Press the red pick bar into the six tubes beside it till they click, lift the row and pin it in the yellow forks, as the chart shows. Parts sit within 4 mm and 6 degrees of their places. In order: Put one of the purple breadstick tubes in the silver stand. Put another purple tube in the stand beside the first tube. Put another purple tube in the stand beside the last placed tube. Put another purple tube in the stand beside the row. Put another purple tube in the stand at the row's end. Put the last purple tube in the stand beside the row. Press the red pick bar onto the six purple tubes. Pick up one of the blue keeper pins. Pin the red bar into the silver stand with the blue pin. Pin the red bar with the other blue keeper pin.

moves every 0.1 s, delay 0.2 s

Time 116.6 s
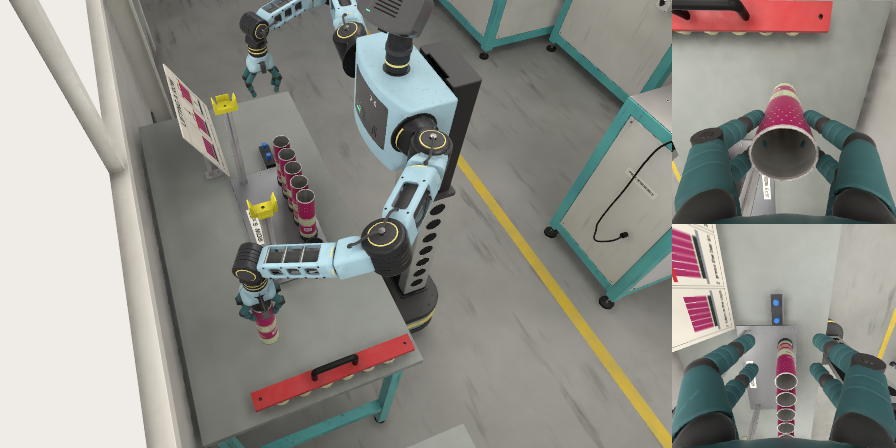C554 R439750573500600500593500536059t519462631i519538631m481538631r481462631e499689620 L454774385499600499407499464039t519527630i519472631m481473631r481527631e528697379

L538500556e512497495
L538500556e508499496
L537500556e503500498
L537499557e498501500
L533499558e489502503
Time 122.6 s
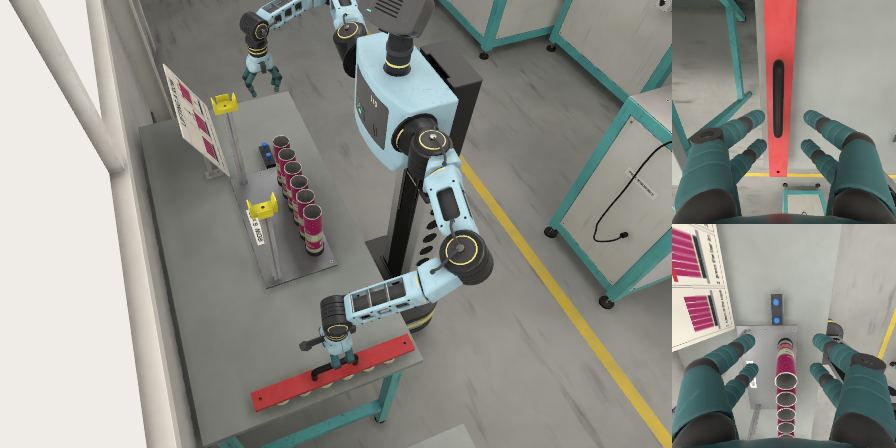C554 R439750572500600500593500536059t519462631i519538631m481538631r481462631e499689620 L501792360501600501462499593039t519528631i519472631m481472631r481528631e566699375

hold
hold
L498500495
L496501491i500501500m500501500r500499500
L496507491t500496499i500506499m500506499r500494499
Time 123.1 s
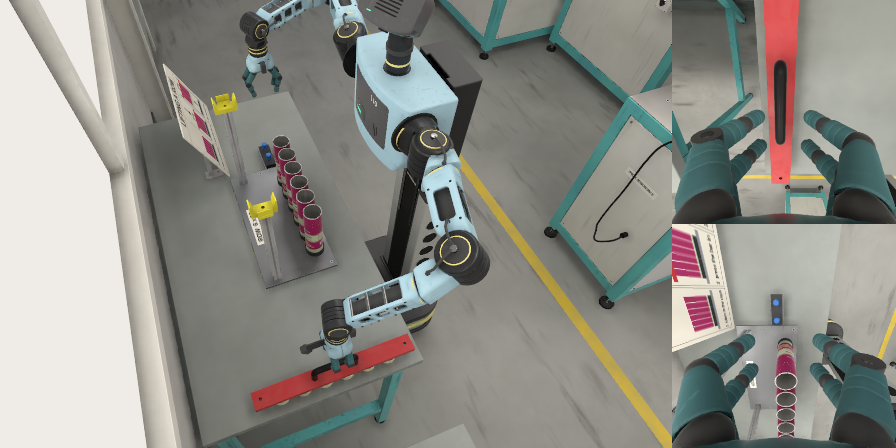C554 R439750572500600500593500536059t519462631i519538631m481538631r481462631e499689620 L501795360500600500463500593039t519528631i519472631m481472631r481528631e564699374

L498513496t500496500i500504500m500503500r500496500
L500520499499500500500t500494499i500509498m500509498r500491498
L501524500t500497501i500502501m500502501r500498501
L501524501t500497499i500506499m500505499r500494499
L501521501t500491498i500513497m500512497r500487497
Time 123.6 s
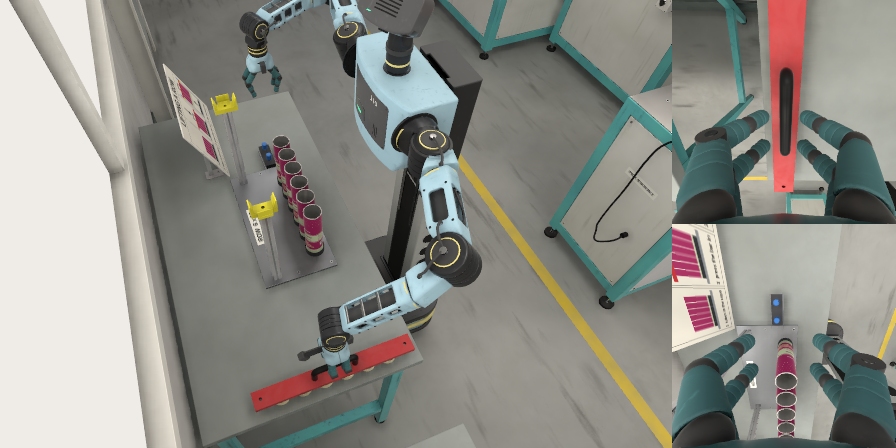C554 R439750572500600500593500536059t519462631i519538631m481538631r481462631e499689620 L499800357500600500463500593029t519523630i519478630m481478630r481522630e560700374

L501514501t500498500i500502500m500502500r500498500
L501509500t500494499i500509498m500509498r500491498
Lt500503501i500494502m500495502r500506502
L501503500t500502501m500495502r500506502
Li500493502m500493502r500507502
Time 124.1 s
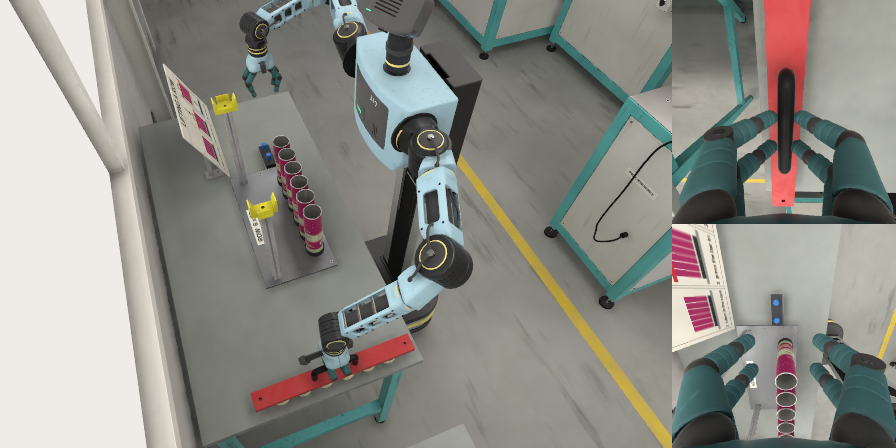C554 R439750573500600500593500536059t519462631i519538631m481538631r481462631e499689620 L499807357500600500463500593015t519517630i519486629m481486629r481516629e555702374

L501501500i500496501m500496501r500504501
Lr500501500
Lt500496500i500505500m500504500r500495500
Li500505500
Lt500495500r500495500
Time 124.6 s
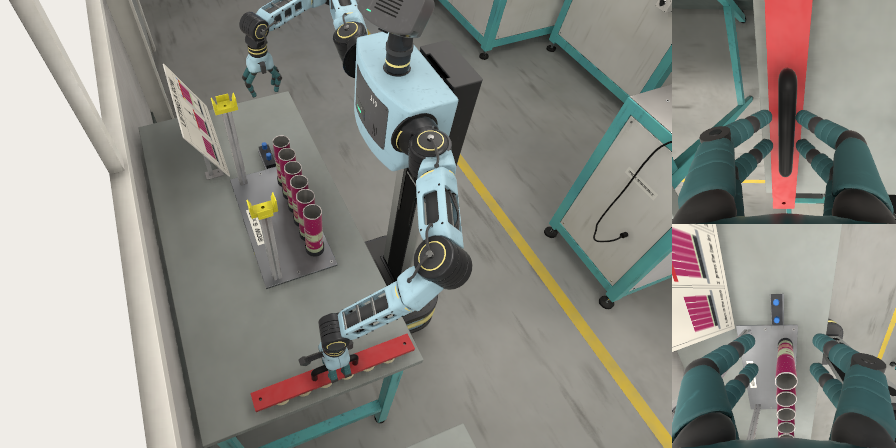C554 R439750572500600500593500536059t519462631i519538631m481538631r481462631e499689620 L499808357500600500463500593024t519520631i519480631m481480631r481522631e555703374

Lt500501500i500504500m500504500r500494500
Lt500495498i500507498m500506498r500492497
Lt500486494i500519491m500519492r500480491
L501498500t500478490i500529484m500528484r500469483
L501489500t500477488i500532479m500532480r500466478
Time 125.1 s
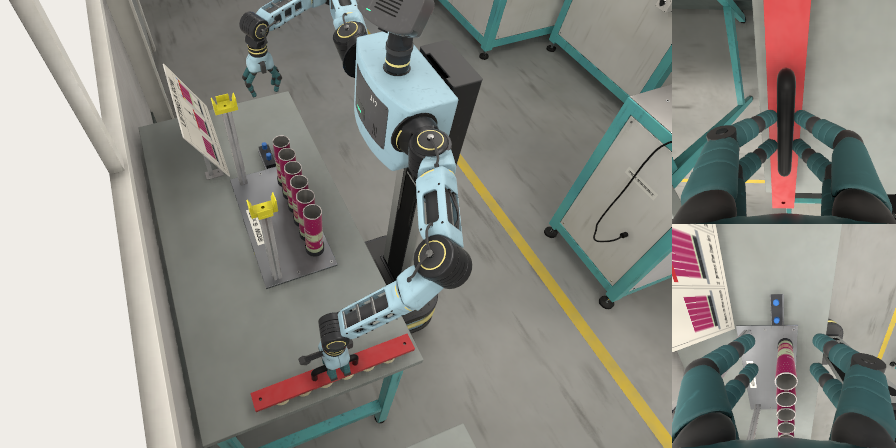C554 R439750573500600500593500536059t519462631i519538631m481538631r481462631e499689620 L499808357500600500463500593015t519517631i519486631m481486630r481516631e555703374

L501479501r500466479
L501466504500498500500i500532479
L501458510500495500500
L502453518500489500500
L502446524500483500500
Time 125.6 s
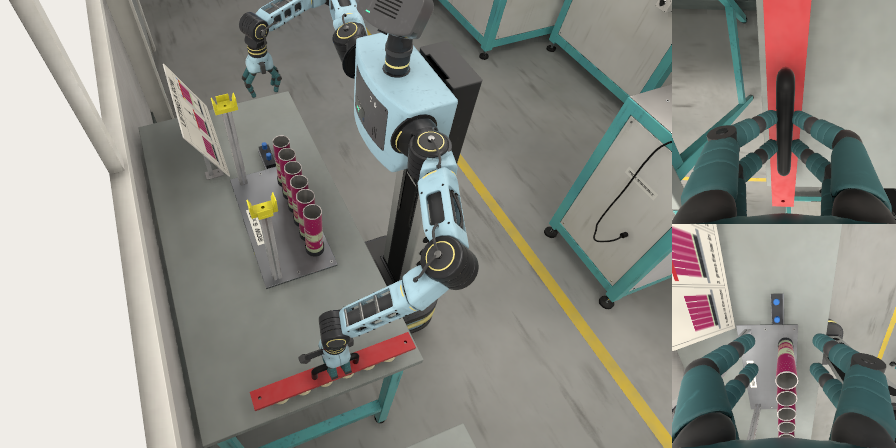C554 R439750572500600501593500536059t519462631i519538631m481538631r481462631e499689620 L500802357500600500462500592011t518515630i519487630m481487630r481514631e558701374

L502444529500479500500
L502445532500477500500
L503448534500476500500
L503449534501476500500
L504449534501476500500
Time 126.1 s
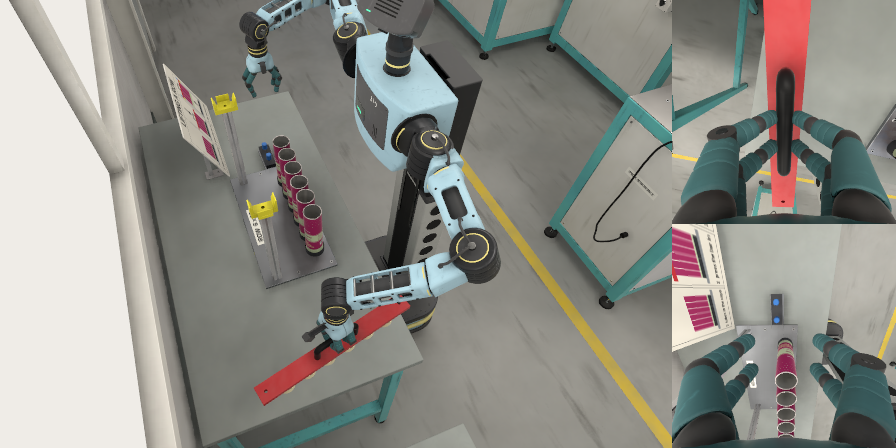C554 R439750572500600501593500536059t519462631i519538631m481538631r481462631e499689620 L501779369500600499436501577011t518514630i519487630m481487630r481514631e573698376

L504449535501476500500
L503450535500476499500
L503451536500476499500
L501456538500476499500
L499461543501476500500
